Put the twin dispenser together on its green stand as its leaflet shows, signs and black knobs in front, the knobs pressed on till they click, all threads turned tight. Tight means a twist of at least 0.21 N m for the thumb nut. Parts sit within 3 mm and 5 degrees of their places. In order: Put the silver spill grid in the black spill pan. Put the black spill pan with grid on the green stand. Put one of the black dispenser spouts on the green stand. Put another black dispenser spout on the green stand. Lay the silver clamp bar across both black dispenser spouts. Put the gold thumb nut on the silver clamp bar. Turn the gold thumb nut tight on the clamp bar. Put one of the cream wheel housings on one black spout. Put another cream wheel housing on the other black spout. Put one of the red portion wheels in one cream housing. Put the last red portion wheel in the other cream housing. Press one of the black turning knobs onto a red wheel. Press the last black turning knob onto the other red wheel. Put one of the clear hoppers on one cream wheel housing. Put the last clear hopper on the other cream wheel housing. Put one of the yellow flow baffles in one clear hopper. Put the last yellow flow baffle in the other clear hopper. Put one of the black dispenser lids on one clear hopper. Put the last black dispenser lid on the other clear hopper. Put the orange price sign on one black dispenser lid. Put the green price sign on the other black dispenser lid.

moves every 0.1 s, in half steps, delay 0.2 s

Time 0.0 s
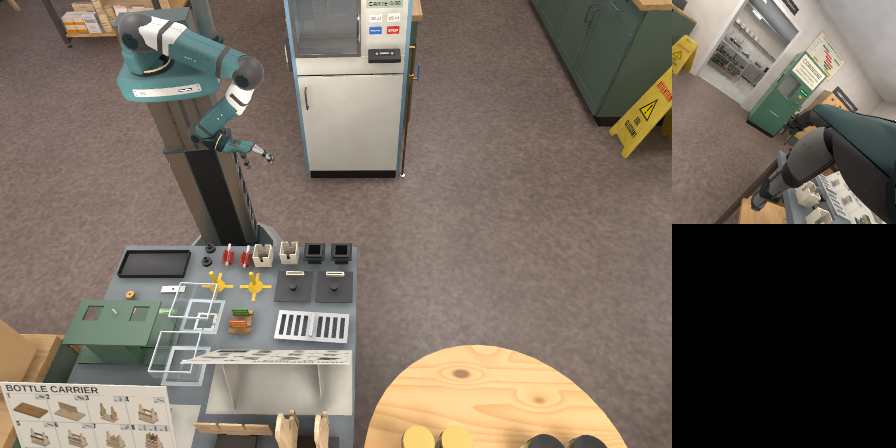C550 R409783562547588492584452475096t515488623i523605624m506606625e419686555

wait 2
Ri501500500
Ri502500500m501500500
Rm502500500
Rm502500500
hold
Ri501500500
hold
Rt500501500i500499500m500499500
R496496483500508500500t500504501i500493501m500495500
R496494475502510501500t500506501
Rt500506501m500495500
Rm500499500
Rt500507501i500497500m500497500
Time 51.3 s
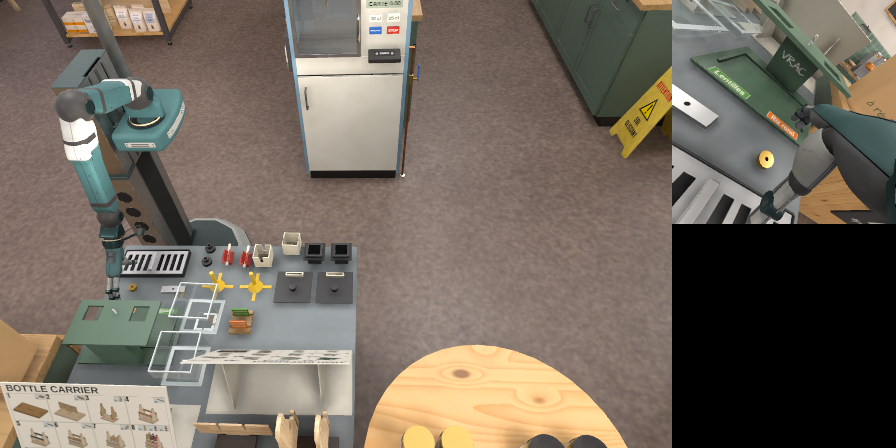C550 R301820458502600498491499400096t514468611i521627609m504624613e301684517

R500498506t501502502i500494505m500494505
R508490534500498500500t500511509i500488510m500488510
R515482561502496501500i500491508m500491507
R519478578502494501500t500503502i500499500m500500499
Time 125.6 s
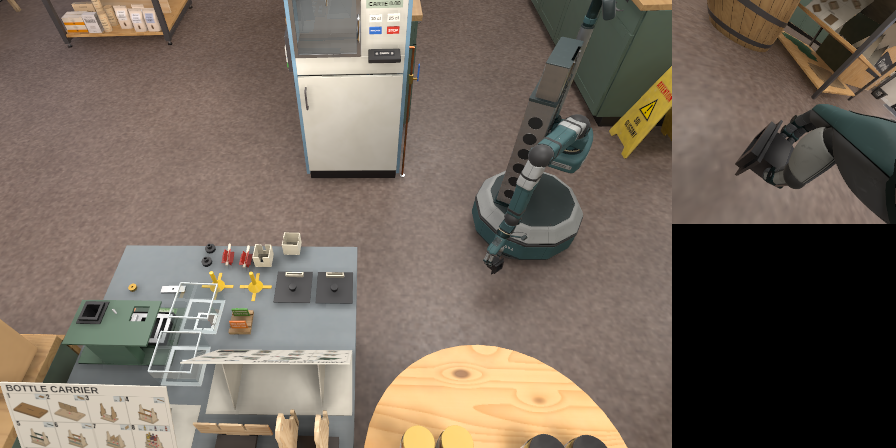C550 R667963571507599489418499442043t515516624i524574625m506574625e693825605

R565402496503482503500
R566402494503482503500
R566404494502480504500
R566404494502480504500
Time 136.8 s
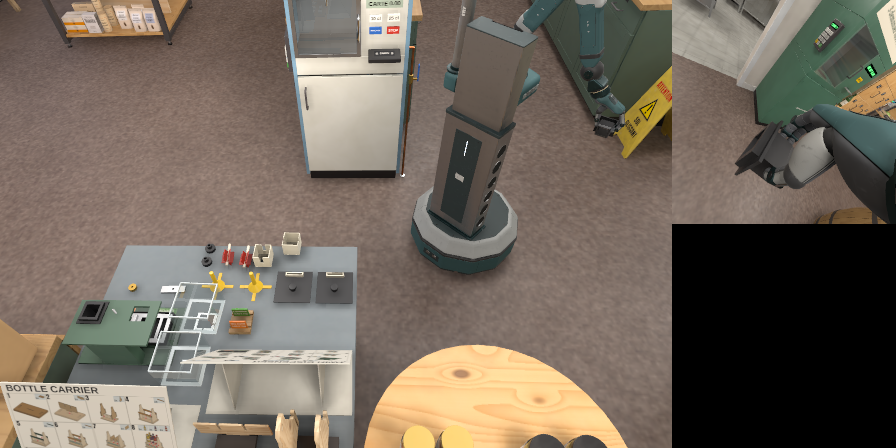C550 R740786599504600497577495436043t515517624i524575625m506575626e684656644

B443503446
R498500499 B439504443
R500500500 B434505439
B430505439
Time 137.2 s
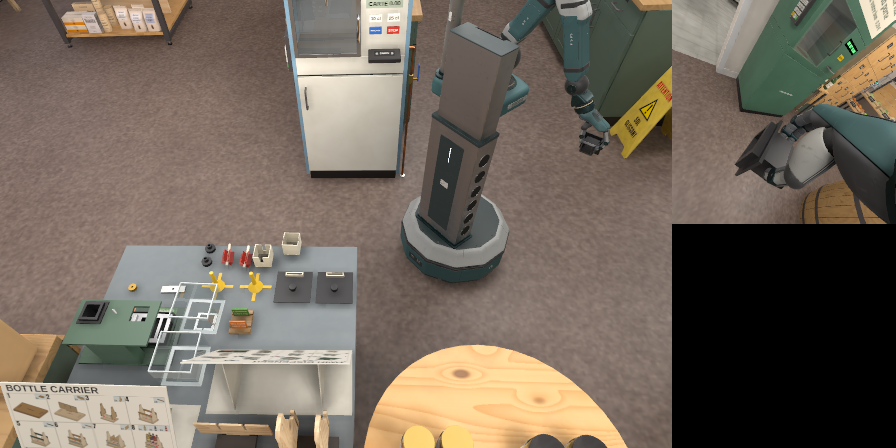C550 R715785574503600496568495427043t514517624i524574625m507575626e666656627

B428505439
B426505437
B424506436
B423506436
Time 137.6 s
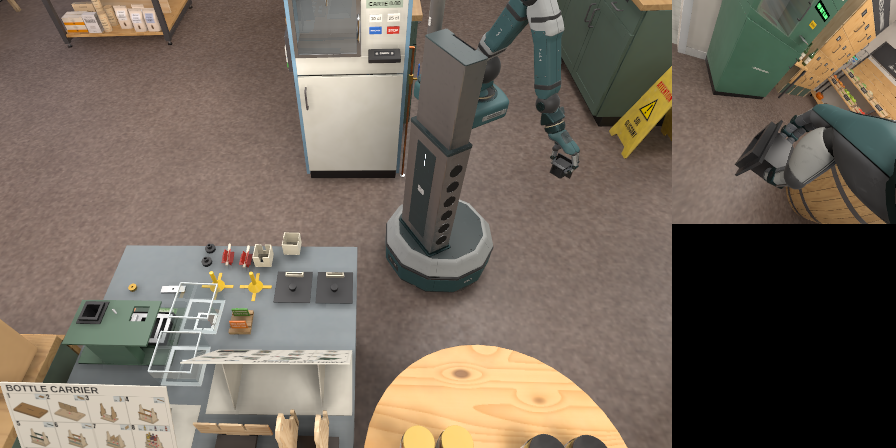C550 R678786545503600496554495416043t514517624i524574625m507575626e640656606

B422506437
Rt502516497m499492498 B422506439
B423505439
B426505441
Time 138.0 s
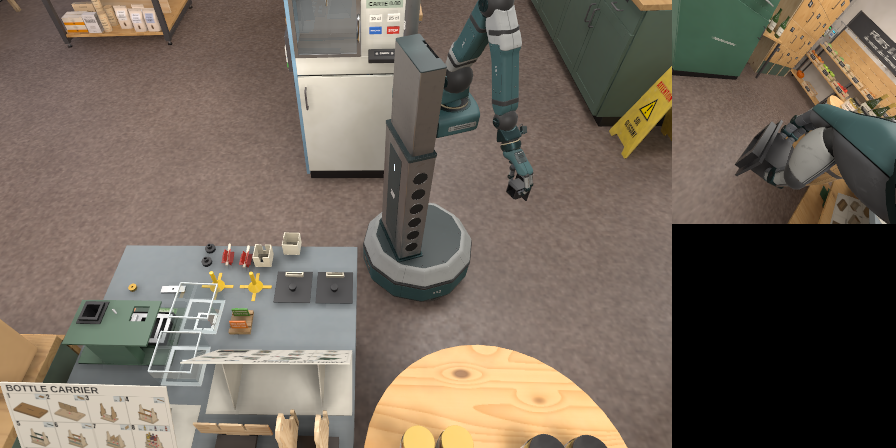C550 R632786522502600495537495407043t514517624i524574625m507575626e606656589

B428505442
B430505444
B433504448
B438504451
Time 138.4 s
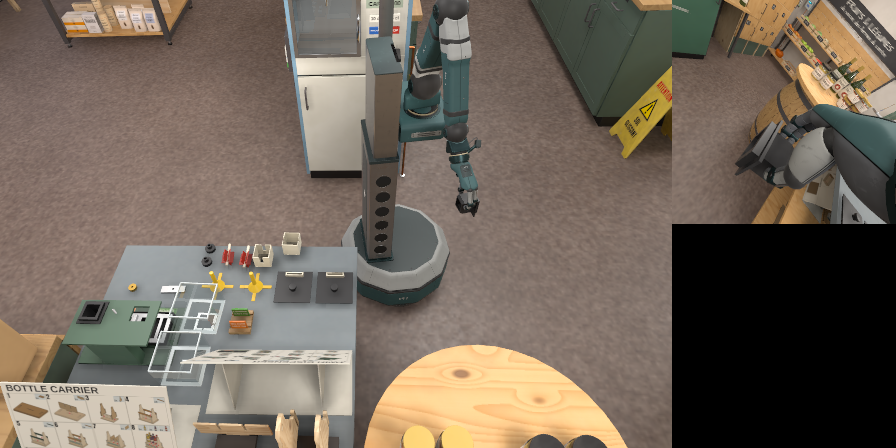C550 R585786509501600495520495402043t515517624i524575625m506575626e571656579

B442504453
B446503457
B451503464
B457502468
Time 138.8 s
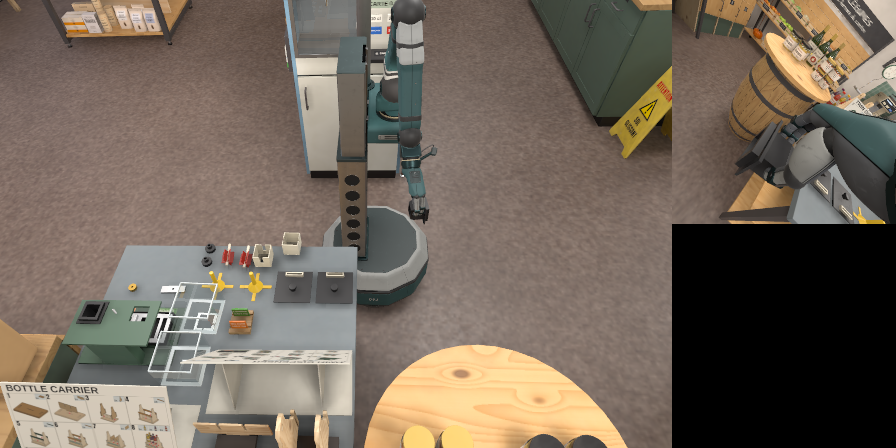C550 R544786504500600495506495400043t515517624i524575625m506575626e540656576

B464502473
R503500500 B470502479
B477501485
B483501492
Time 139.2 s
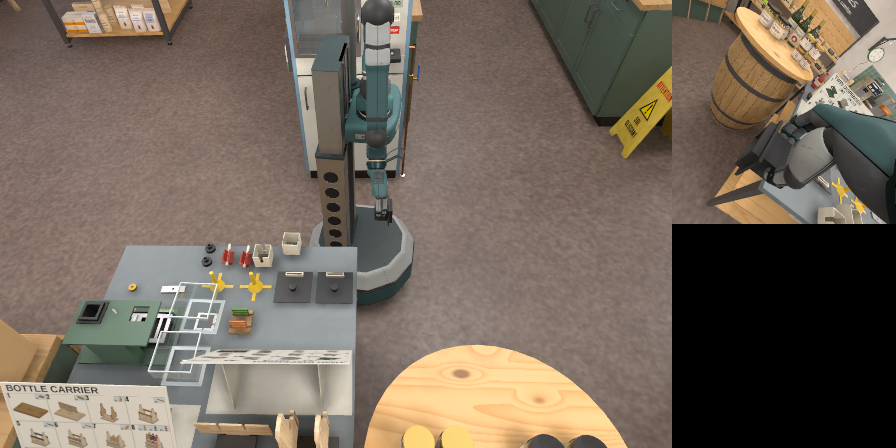C550 R519786504500600495497495400043t515517624i524575625m506575626e518656576

B490501495
hold
hold
hold
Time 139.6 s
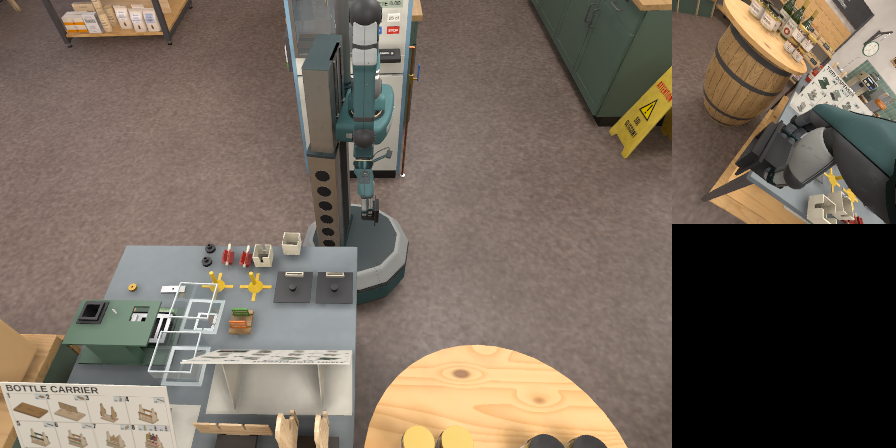C550 R508786505500600495493495400043t515517624i524575625m506575626e509656577

hold
R487500491492512493500 B500500500
R477500480486524485500
R473500476483530483500
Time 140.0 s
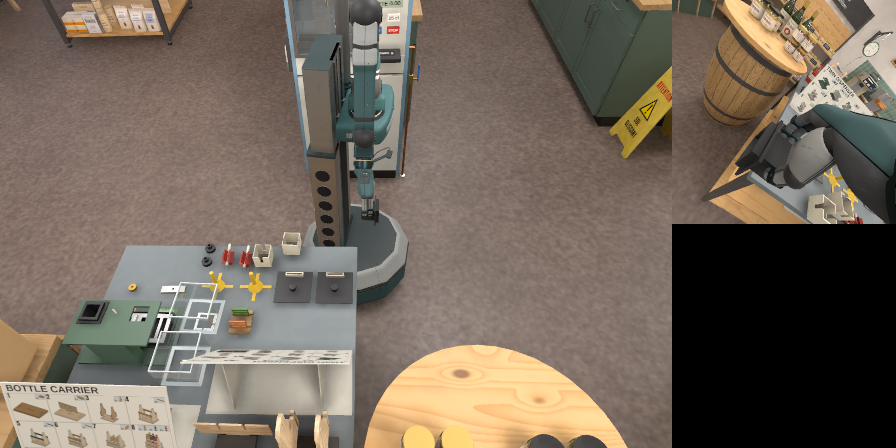C550 R508786505500600494493494400043t515517624i524575625m506575626e509656577

R470500476483528483500
R469500478482528481500
R470502476480528483500
R469502478479528482500
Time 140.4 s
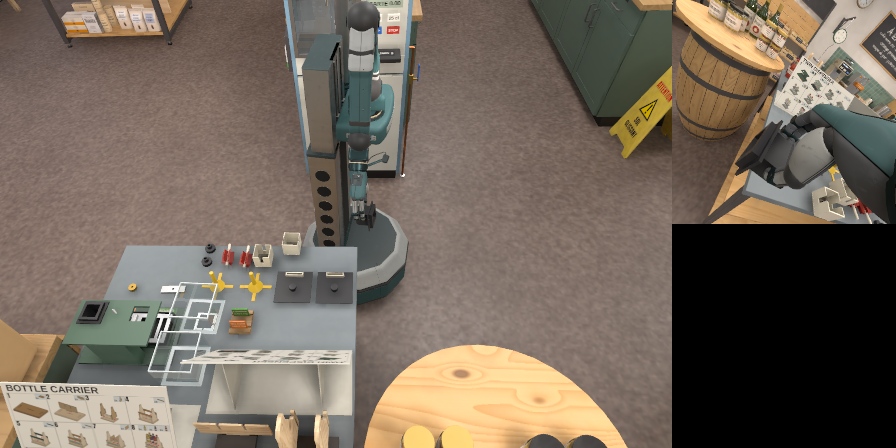C550 R503786500510598482472485405043t515517624i524575625m506575626e507658573

R469502478479526482500
R469504478480526480500
R469506478480524480500
R469508481477524480500
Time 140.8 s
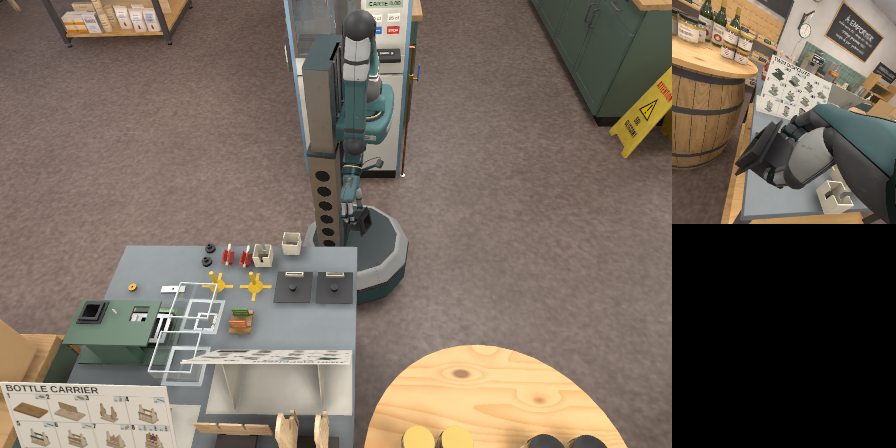C550 R497786494518592465452478415043t515517624i524575625m506575626e504661567

R469512484476524479500
R471516485477522477500
R471518488477522477500
R471522491476520479500
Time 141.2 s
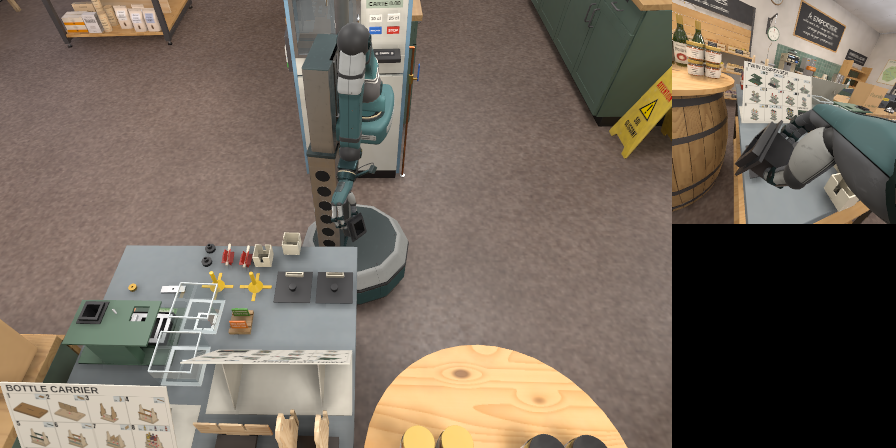C550 R491787489524582448434475429043t515517624i524575625m506575626e500666559

R471528493476520479500
R473532497474518478500
R475536502474518478500
R475542507474518478500
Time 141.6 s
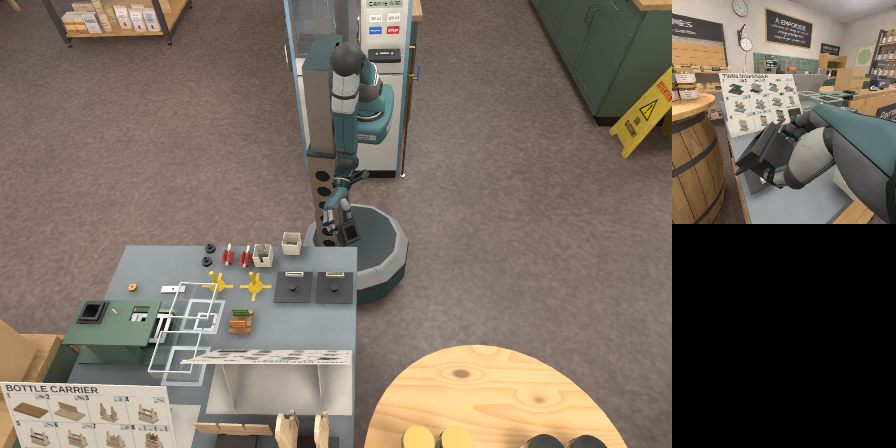C550 R486792487528568432421476443043t515517624i524575625m506575626e495676549

R475548510473516476500
R475552513473516476500t503516497
R477556514473514476500
R476556516473514476500
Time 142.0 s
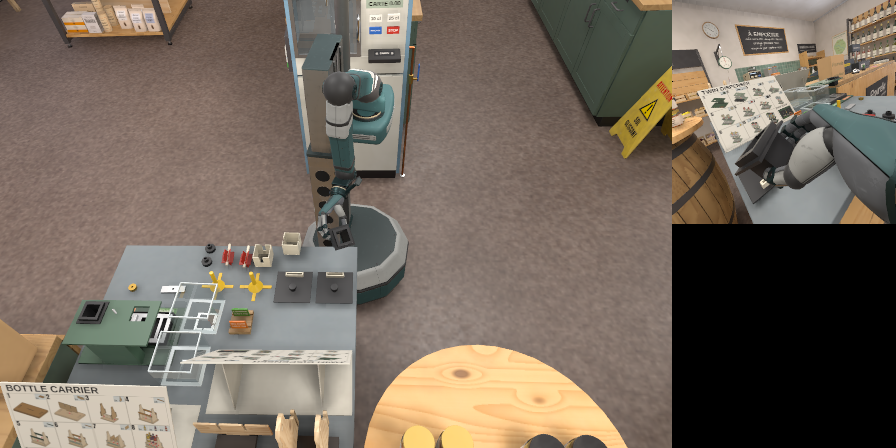C550 R481800488529549418412481458043t515517624i524575625m506575626e489692538

R476556516473512476500
R477556514473512476500
R477558514470510476500
R477558514470508476500
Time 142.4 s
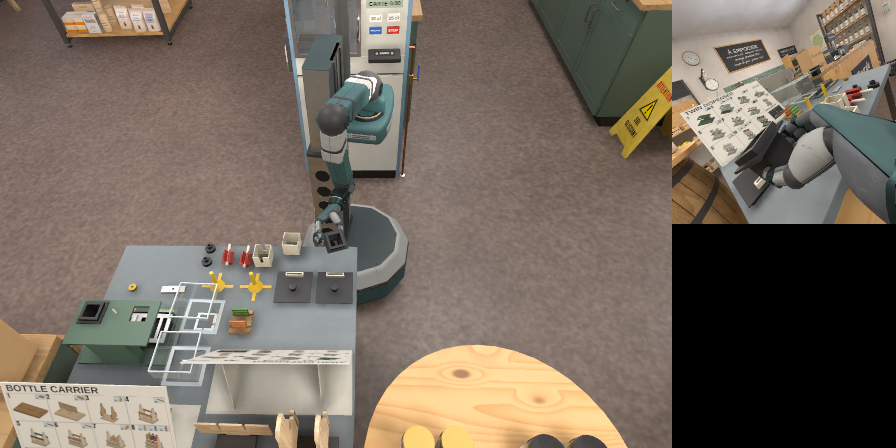C550 R476811490527527408406489469043t516517624i524575625m506575625e482713531

R477554514473508479500t500516497
R485534511483504485500
R493512505494502495500
hold
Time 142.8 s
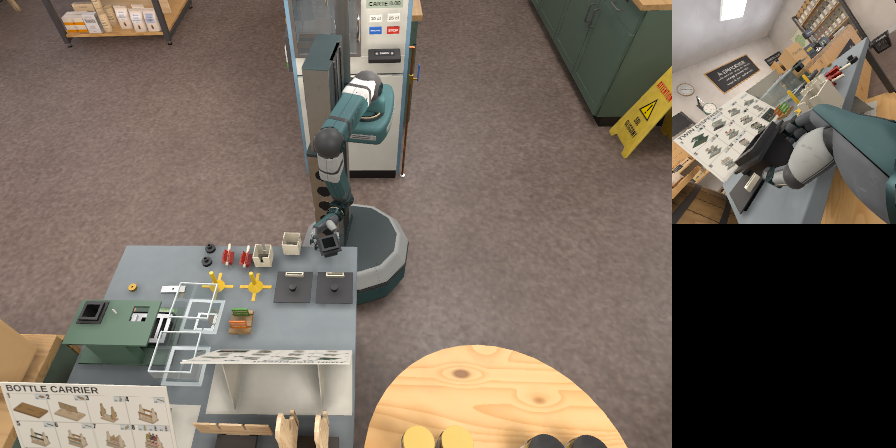C550 R472821492524504403403499476043t516517624i524575625m506575625e478735529

hold
hold
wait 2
R500516500
R500530500
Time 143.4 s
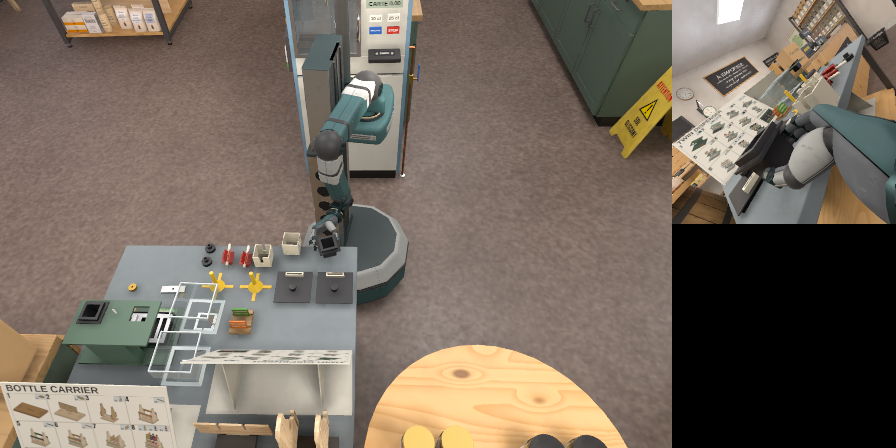C550 R472822493524503403403500476043t516517624i524575625m506575625e478738529

R502530501
R502520501
R500510500
hold
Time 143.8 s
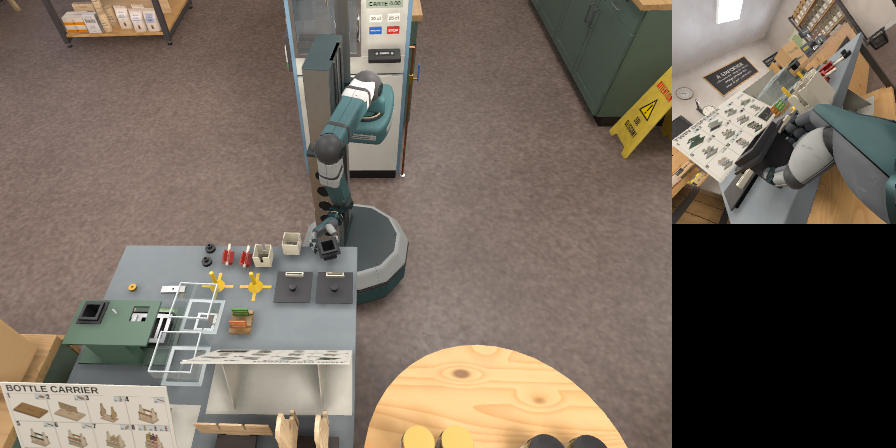C550 R472826493524503403403500476043t516517624i524575625m506575625e478742529

hold
hold
Rt500508499i500496500m500496499
Rt501500500i500499500m500499500
Rt500498500i500502500m500502500
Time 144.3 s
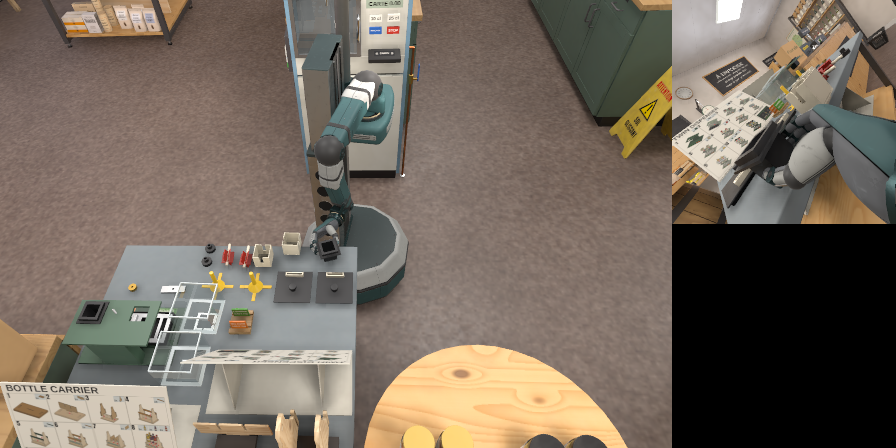C550 R472827493524503403403500476043t516517624i524575625m506575625e478743529

Rt500496500i500504500m500504500
Rt500491500i500511500m500512500
Rt500479500i500522500m500522500
Rt500480500i500520500m500523500
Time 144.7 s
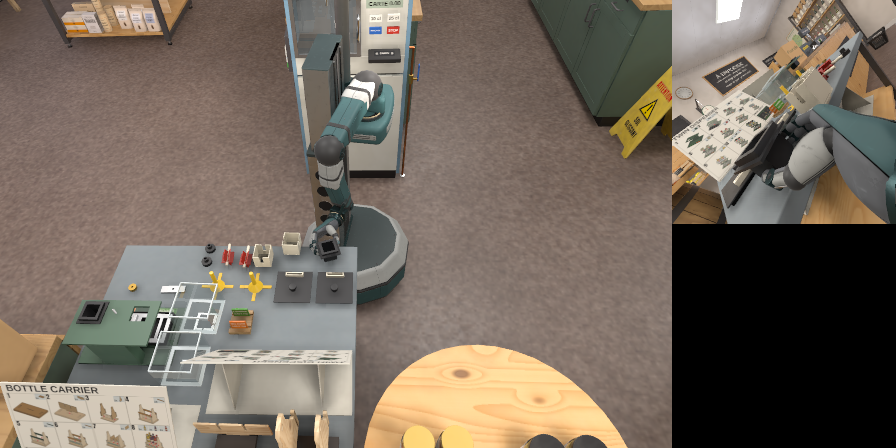C550 R472827493524503403403500476050t515513624i524578626m506578626e478743529

Rt500486499m500515499
Ri500506499
hold
R499488504
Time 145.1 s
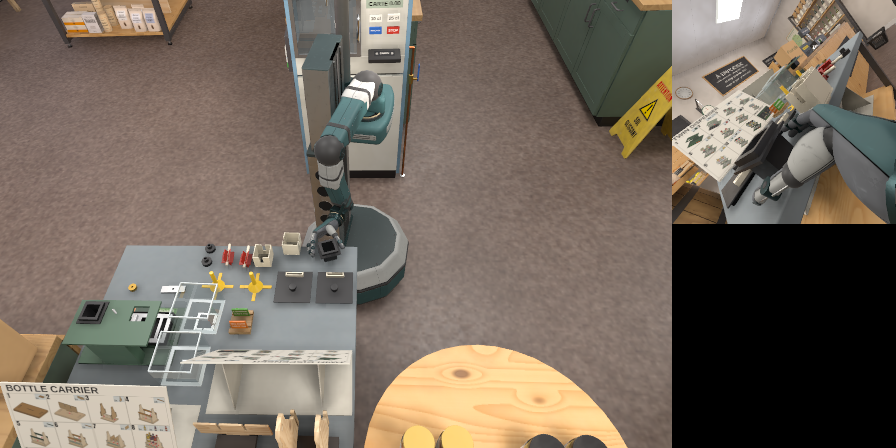C550 R472827493524503403403500476094t515492624i524600626m506602626e478743529

R498464509
R498446511500502500500
R501438511502502501500
R507442504509498508500t500507500i500489500m500489500
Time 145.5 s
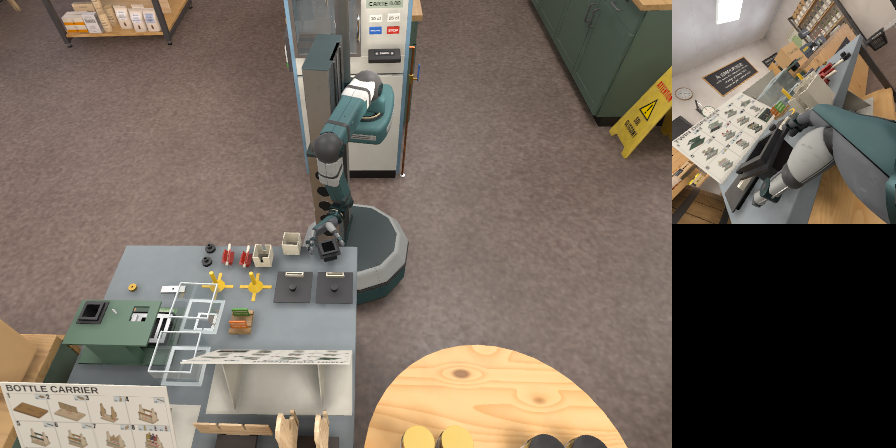C550 R471823494524503403403500476096t515491624i524602625m506603625e478740529

R517450493519496514500
R525462487525492520500t500506500i500496500m500495500
R529470485528490522500t500506500i500498500m500497500
R530474484530488524500t500505501i500497500m500497500
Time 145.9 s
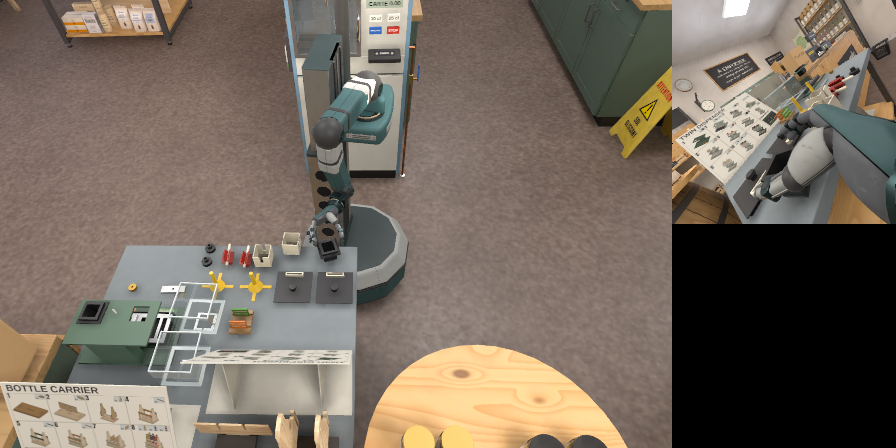C550 R473812494525514404403495475080t516497624i524592625m506593625e478726530

R529476483528486522500t500503500i500498500m500498500
R530476481527486524500
R529476483527484524500
R529478483527484524500
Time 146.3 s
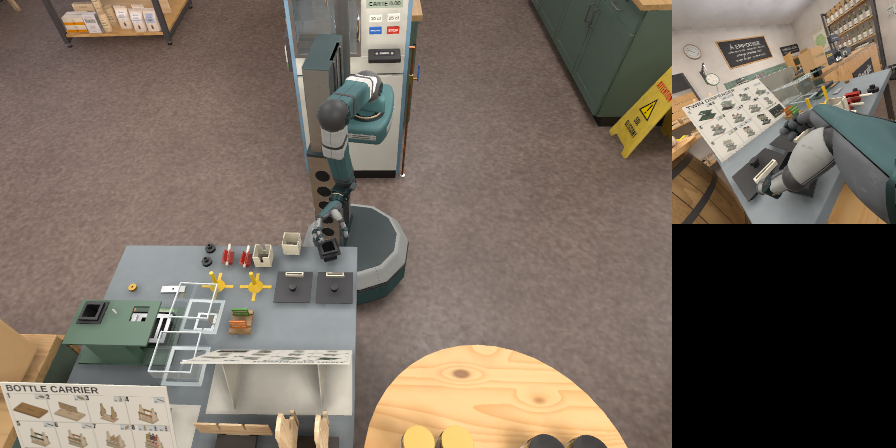C550 R479808491528537412408486465074t516502624i524591626m506591625e483710531

R529480483526482522500
R527482481526482522500
R530484481526482522500
R529486483526480522500
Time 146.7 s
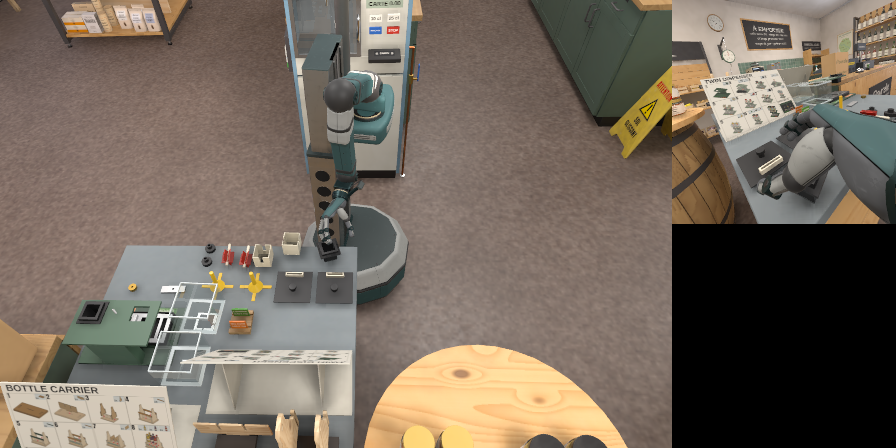C550 R484804488530555422414479453074t516502624i524591626m506591625e489696536

R529488483526480522500
R527492481523478523500
R528494480523478523500
R530496481524478521500
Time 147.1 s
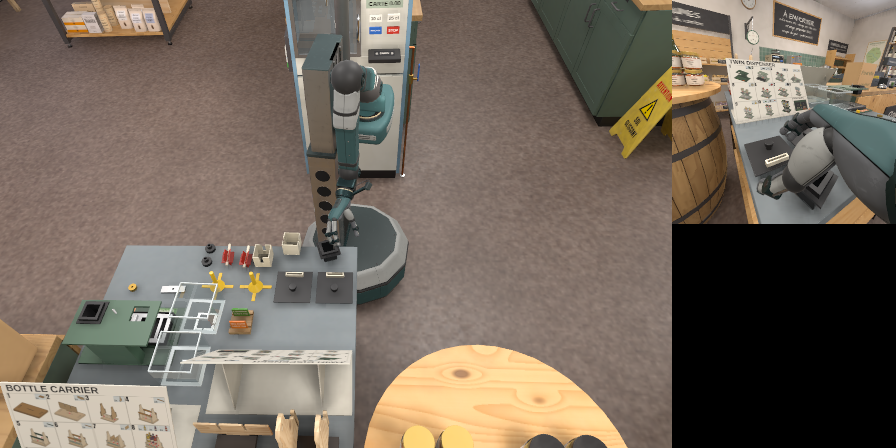C550 R490802485528575440427476436074t516502624i524591626m506591625e495685541

R529496483523476520500
R529498483521476521500
R529502483521474521500
R529504483521474521500
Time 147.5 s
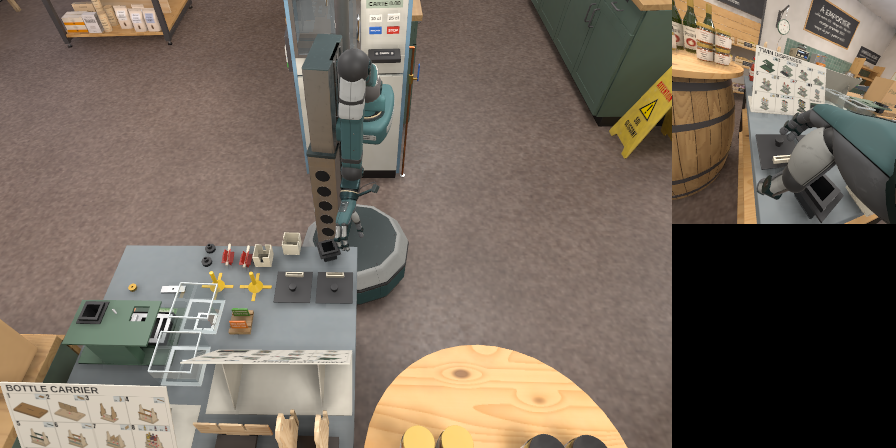C550 R495802482525586455441477423074t516502624i524591626m506591625e499679546

R529506483520474520500
R529506483518474519500
R529506483518474519500
R529506483520472520500
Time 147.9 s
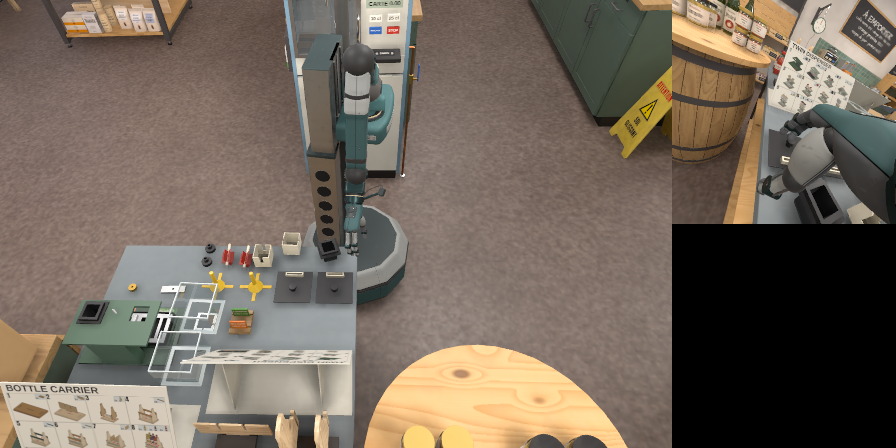C550 R501804479517595474462482409074t516502624i524591626m506591625e503676547

R529508483518472519500
R529508483518472519500
R530508484518470519500
R525504487515478513500
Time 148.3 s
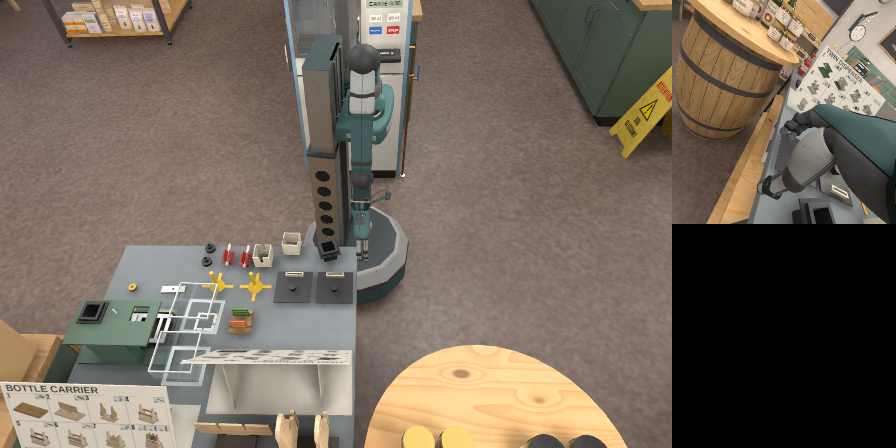C550 R506806476507599490482491402074t516502624i524591626m506591625e506676547

R514502493506490505500
R504500498
R500500500500500500500
R500500500
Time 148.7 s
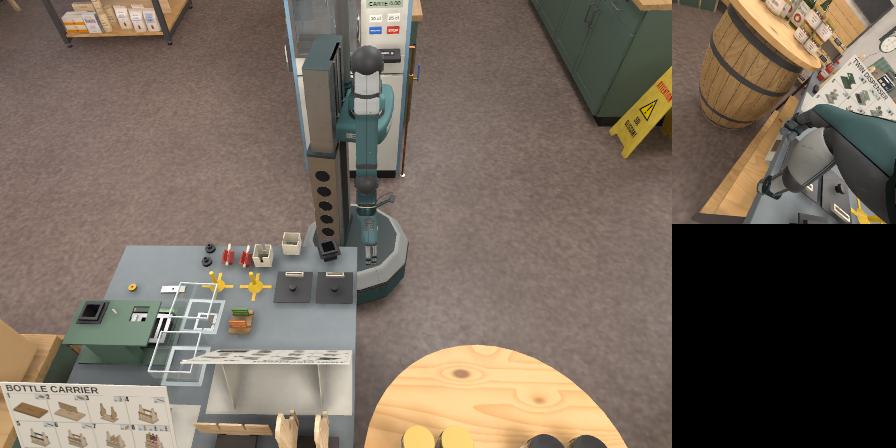C550 R510806474500600498496498400074t516502624i524591626m506591625e509677546

hold
B497500502
B489500506
B478500513
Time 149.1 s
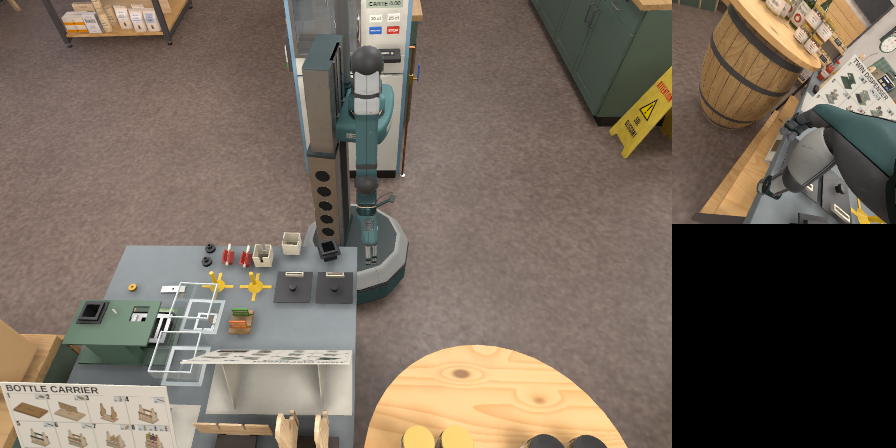C550 R510806474500600498496498400074t516502624i524591626m506591625e509677546

B466499520
R499498502 B455499527
B445498532
B439498535
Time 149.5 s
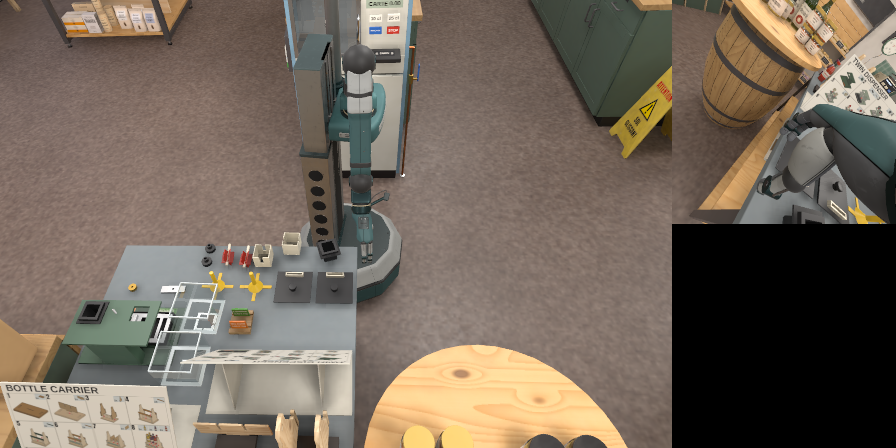C550 R505807477500600498500498400074t516502624i524591626m506591625e503677548

R500500500 B434498538
B432498538
B431497539
B433497538
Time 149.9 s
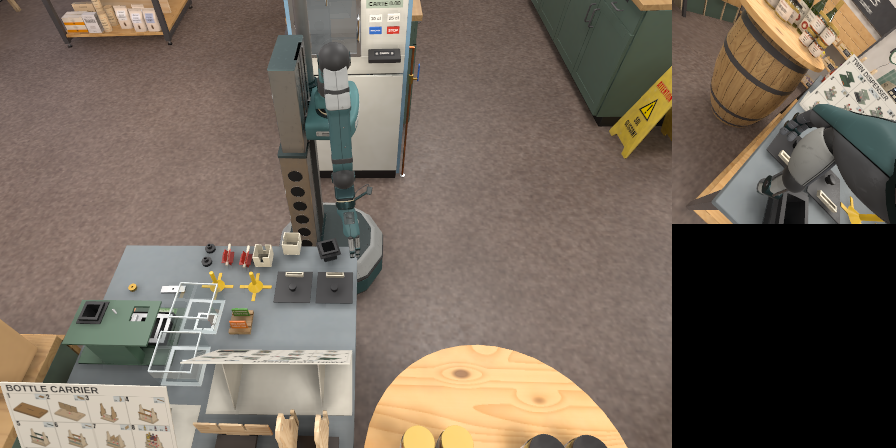C550 R494806482500600498510498401074t516502624i524591626m506591625e485677553

B438498534
B445498529
B453499526
B463499521
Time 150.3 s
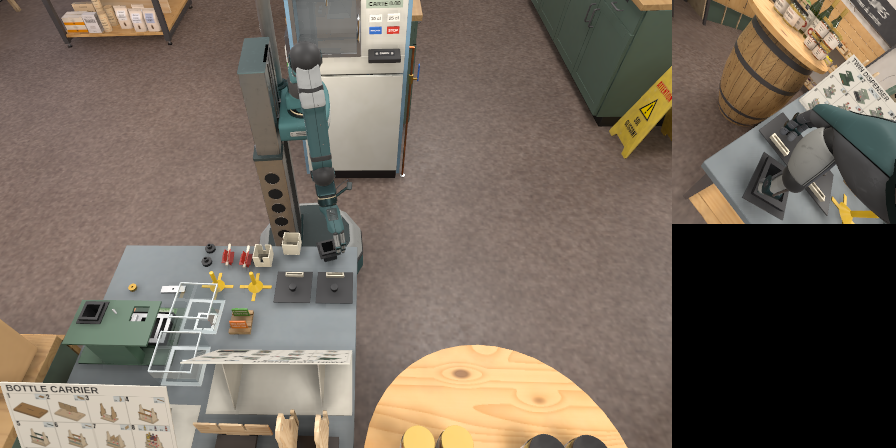C550 R481806487501600498520498402074t516502624i524591626m506591625e464677556

R500500500 B475499514
B488499507
hold
R500500500
